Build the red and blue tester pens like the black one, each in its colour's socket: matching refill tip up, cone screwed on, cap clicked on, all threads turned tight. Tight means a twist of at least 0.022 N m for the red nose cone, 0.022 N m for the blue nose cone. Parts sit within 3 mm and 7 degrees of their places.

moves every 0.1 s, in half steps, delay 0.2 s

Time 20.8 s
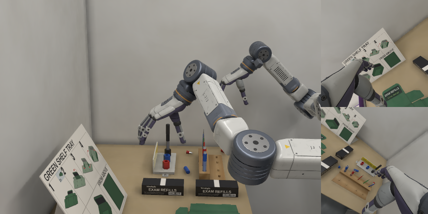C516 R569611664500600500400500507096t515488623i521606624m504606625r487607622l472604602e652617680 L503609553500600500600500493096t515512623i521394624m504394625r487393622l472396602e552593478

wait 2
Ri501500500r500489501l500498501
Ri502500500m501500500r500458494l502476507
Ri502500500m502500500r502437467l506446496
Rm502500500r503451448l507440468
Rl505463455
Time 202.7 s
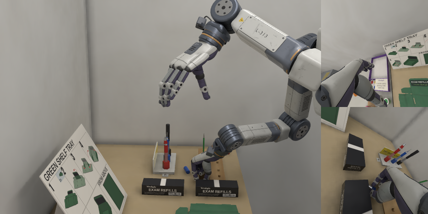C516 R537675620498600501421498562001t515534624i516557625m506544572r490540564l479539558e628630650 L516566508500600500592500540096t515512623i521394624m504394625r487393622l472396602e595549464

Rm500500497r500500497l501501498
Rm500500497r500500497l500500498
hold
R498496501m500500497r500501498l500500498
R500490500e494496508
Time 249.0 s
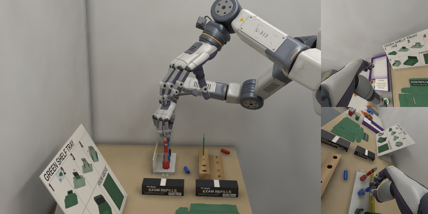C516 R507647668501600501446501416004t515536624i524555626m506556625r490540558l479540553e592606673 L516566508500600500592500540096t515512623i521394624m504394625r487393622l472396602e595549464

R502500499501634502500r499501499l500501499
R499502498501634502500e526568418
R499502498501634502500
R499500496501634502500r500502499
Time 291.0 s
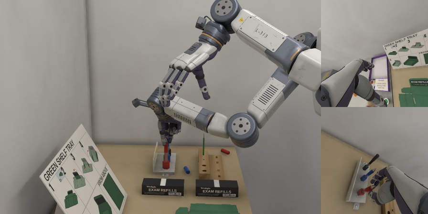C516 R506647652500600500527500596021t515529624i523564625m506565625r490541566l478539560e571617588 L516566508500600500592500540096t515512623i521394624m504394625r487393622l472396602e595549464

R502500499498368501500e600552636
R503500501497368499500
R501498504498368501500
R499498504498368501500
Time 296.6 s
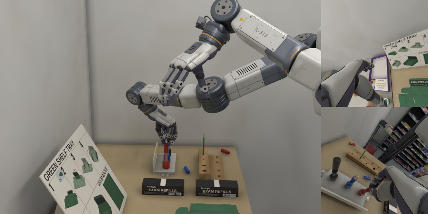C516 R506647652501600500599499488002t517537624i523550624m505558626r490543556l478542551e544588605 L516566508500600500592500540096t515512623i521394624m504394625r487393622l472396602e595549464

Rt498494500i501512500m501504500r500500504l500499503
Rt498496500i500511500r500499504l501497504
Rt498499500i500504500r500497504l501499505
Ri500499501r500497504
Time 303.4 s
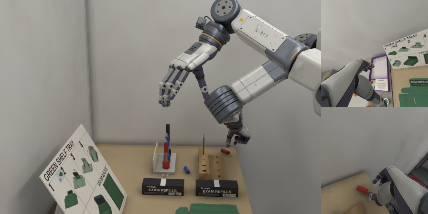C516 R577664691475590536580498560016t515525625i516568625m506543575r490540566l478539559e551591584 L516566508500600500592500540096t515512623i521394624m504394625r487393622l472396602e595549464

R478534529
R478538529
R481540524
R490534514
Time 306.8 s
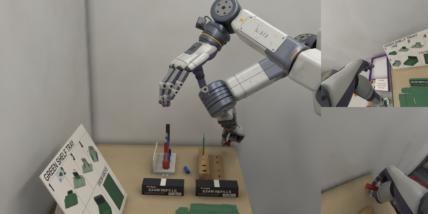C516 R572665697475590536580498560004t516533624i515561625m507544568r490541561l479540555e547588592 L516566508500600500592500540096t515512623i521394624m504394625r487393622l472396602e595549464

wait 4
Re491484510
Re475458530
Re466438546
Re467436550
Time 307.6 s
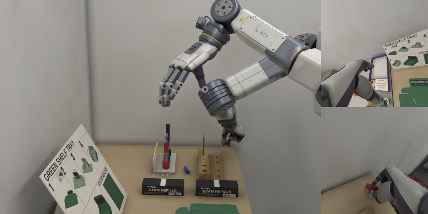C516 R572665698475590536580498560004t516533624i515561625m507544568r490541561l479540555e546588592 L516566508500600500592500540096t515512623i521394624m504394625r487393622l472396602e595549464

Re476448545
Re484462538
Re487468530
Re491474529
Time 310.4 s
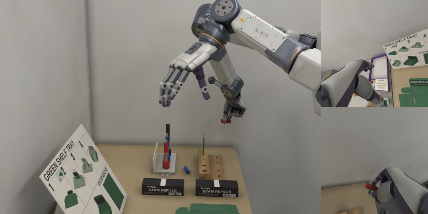C516 R571637697477595520558497582004t516533624i515561625m507544568r490541560l479540555e541531626 L516566508500600500592500540096t515512623i521394624m504394625r487393622l472396602e595549464

R443490465503436467500t501504499i501496499
R442496463503436467500i500496499e495518421
R444496463502436465500t500504499e500512430
R444496463503436467500e503508437
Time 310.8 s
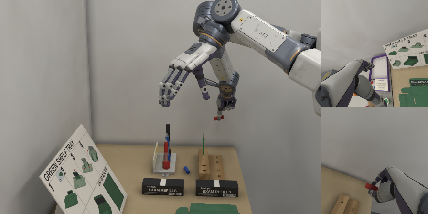C516 R561633690491599514518488598004t517534624i516561625m507544568r490541560l479540555e540528613 L516566508500600500592500540096t515512623i521394624m504394625r487393622l472396602e595549464

R444496463506436468500
R444498463508436469500
R443498461511436471500
R445498460514436474500
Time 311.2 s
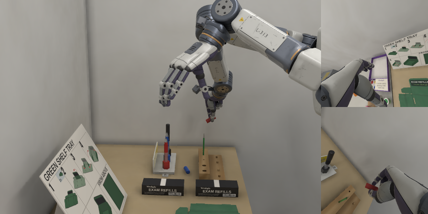C516 R551632683506599516474486596004t516534624i515561625m507544567r490541560l479540555e541530600 L516566508500600500592500540096t515512623i521394624m504394625r487393622l472396602e595549464

R447500459517434477500e515544422
R449502459520434480500e516538431
R451502458524434483500e515530448
R451502458527434486500e514526457
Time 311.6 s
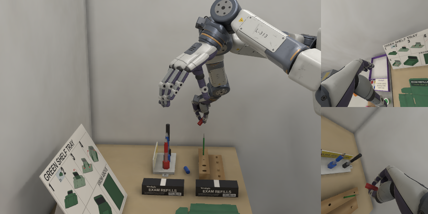C516 R541632676514594530435486575004t516534624i515561625m507544567r490541560l479540555e543538585 L516566508500600500592500540096t515512623i521394624m504394625r487393622l472396602e595549464

R454504461528434490500e511528464
R457504462530436494500e508534476
R459506464531436497500i501495499e502532489
R459506464535436502500t500506498i501494498e496530501
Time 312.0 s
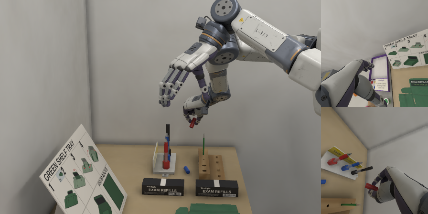C516 R532632669505586550409483538004t516534624i515561625m507544567r490541560l479540555e545543576 L516566508500600500592500540096t515512623i521394624m504394625r487393622l472396602e595549464

R462508465536436504500t500507498i501493498m500500499l500501499e491532516
R461506469536436506500i501492498m500501498r500501498e491546516
R462508471534436507500t500507498i501493498l500501498e504582492
R462508471534436507500m500500498e522616471
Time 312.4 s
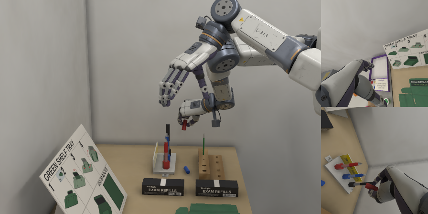C516 R524633663480573565403479494004t516534624i516561625m507544567r490541560l478541554e545549575 L516566508500600500592500540096t515512623i521394624m504394625r487393622l472396602e595549464

R463508469534436507500e540640462
R463508469534436507500e551644469
R464508470534438507500e556642484
R465508474532444506500e556628497
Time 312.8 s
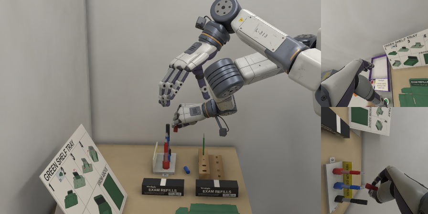C516 R515633657450557565415481451004t516534624i516560625m507544565r490542558l478541552e548567571 L516566508500600500592500540096t515512623i521394624m504394625r487393622l472396602e595549464

R469508479527450505500e551608507
R478504485518464504500e539578514
R486502490512476504500e526550512
Rt500504499i500496499m500500501l501499501
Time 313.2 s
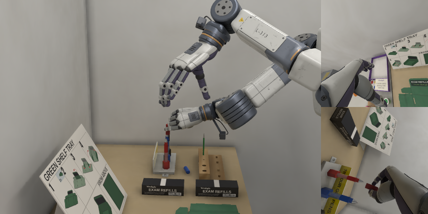C516 R508634652427543553438492422004t516534624i516560625m507544565r490542558l478541552e559591570 L516566508500600500592500540096t515512623i521394624m504394625r487393622l472396602e595549464

Rm500500502r500500501
Rr500499502l501499502
R500502500500500500500m500500502
hold
hold
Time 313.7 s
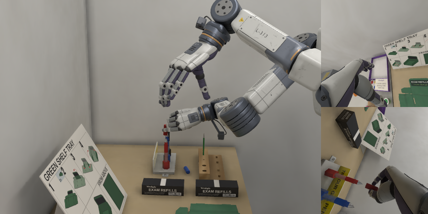C516 R507634651423540549444494417004t516533624i515561626m507544566r490542559l479540554e562598571 L516566508500600500592500540096t515512623i521394624m504394625r487393622l472396602e595549464

hold
R500502500503500501500e509510497
R502506499505500502500e520520495
R501514497508500504500e528528494
R499520498e528530496
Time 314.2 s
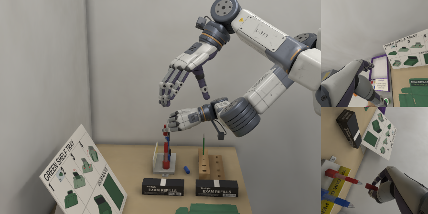C516 R507635651423540549444494417004t516533624i515561626m507544567r490541560l479540554e562598571 L516566508500600500592500540096t515512623i521394624m504394625r487393622l472396602e595549464

R500526500e527530499
R500530500e524528502
R500526500e520522501
R500522500e516518503
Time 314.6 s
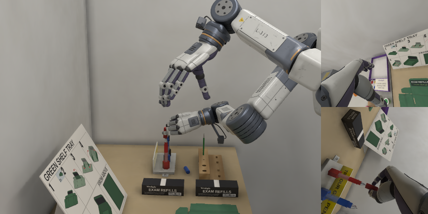C516 R507638651422537551444496417004t516533624i515561626m507544567r490541560l479540554e567604570 L516566508500600500592500540096t515512623i521394624m504394625r487393622l472396602e595549464

R500518500e511514502
R500514500e509510501
hold
hold
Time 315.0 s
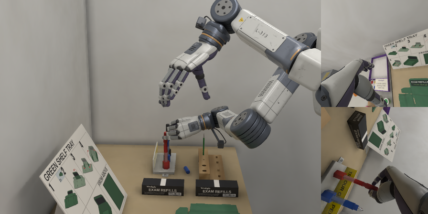C516 R507642651422537551444496417004t516533624i515561626m507544567r490541560l479540554e570607571 L516566508500600500592500540096t515512623i521394624m504394625r487393622l472396602e595549464

hold
Rt500503499i501496499
Rt500501500i500499500
Rt500499500i500501500
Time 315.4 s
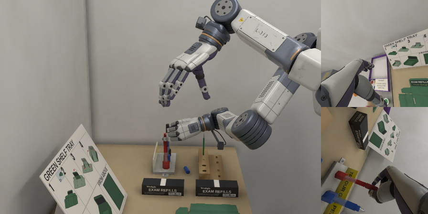C516 R507643651422537551444496417004t516533624i515561626m507544567r490541560l479540554e571608571 L516566508500600500592500540096t515512623i521394624m504394625r487393622l472396602e595549464

Rt500497500i499503500
Rt500495500i499505500
Rt500493500i500507500m500500502r500500502l500500502
Rm500499504r500498503l500500503
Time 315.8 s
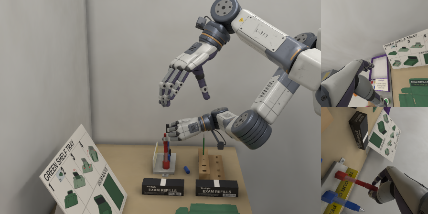C516 R507643651422537551444496417008t516531624i515563626m507544567r490541560l479540554e571608571 L516566508500600500592500540096t515512623i521394624m504394625r487393622l472396602e595549464

Rt499497500r500498503
Rm499499503r500499503l500500502
Rm499500502
Rm500500502l500500501
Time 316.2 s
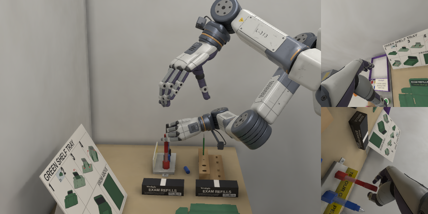C516 R507643651422537551444496417016t515525625i515569626m507543571r490539563l478540557e571608571 L516566508500600500592500540096t515512623i521394624m504394625r487393622l472396602e595549464

Rm500501502r500501501
Rr500501501
Rl501499501
Rr500500501
hold
R500496500
R500488500497502499500e490486495
R500472500492506494500e473466490
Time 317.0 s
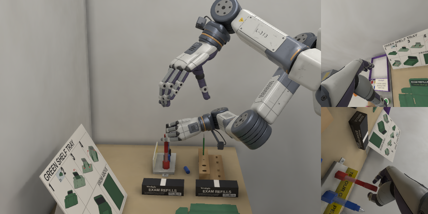C516 R507643651422537551444496417017t515525625i515569626m506544574r490540566l479539559e571608571 L516566508500600500592500540096t515512623i521394624m504394625r487393622l472396602e595549464

R502454499483512489500e452438485
R509448501472520480500i500499500e433406486
R522458503461528474500e419374493
R531472504454534467500e413350508
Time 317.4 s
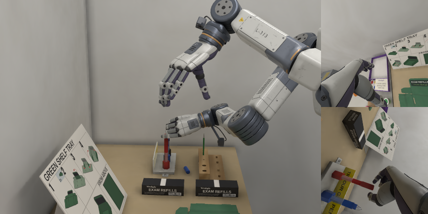C516 R507639651425542552441494420017t515525625i515569626m506544574r490540566l479539559e567602570 L516566508500600500592500540096t515512623i521394624m504394625r487393622l472396602e595549464

R536480504449536465500e416338526
R536486506449536463500e425336546
R536492506449536463500e438340565
R536500506449534463500e453368566
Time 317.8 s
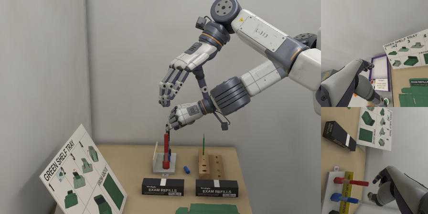C516 R513633652446568550425487436017t515525625i515569626m506544574r490540566l479539559e551577570 L516566507500600500592500540096t515512623i521394624m504394625r487393622l472396602e595549464

R536508506449534463500e471404561
R534526507452534466500e479450561
R528552507457530469500e481486560
R517576507466524476500e482518557
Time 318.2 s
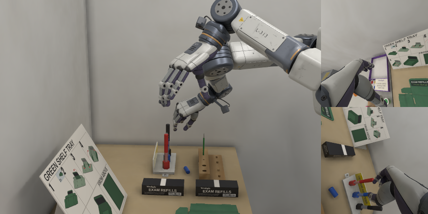C516 R521634652474591532409488459017t515525625i515569626m506544574r490540566l479539559e542552582 L516566508500600500592500540096t515512623i521394624m504394625r487393622l472396602e595549464

R508596506478516485500e487546547 Le500498500
R503594503488508491500e492558532
R501582502494504494500e497556527
R500560500497504497500e500544517
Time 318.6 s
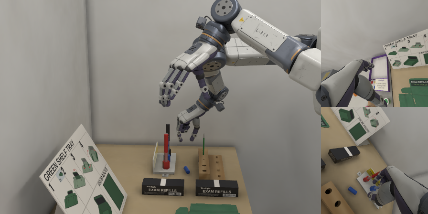C516 R525647653493599512403496477017t515525625i515569626m506544574r490540566l479539559e539553592 L516566508500600500592500540096t515512623i521394624m504394625r487393622l472396602e595549464

R500540500497502499500e499524509
R500522500
R499508503500500500500
R500502500
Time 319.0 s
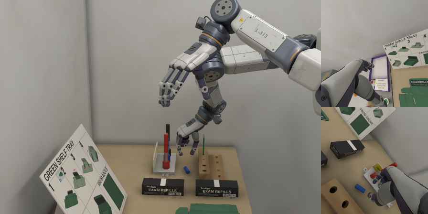C516 R526660652496600509402498480017t515525625i515569626m506544574r490540566l479539559e538561596 L516566508500600500592500540096t515512623i521394624m504394625r487393622l472396602e595549464

hold
hold
R500500500
hold
